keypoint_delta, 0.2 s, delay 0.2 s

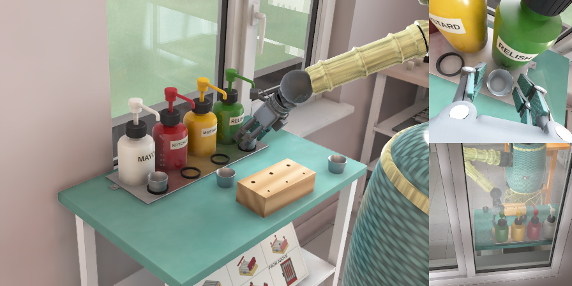R 133 705 1413, -46 82 35, 61 1 79, 65. Camera 751, 2 46 89, 100 -5 0

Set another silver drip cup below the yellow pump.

R511483491500499501500499501
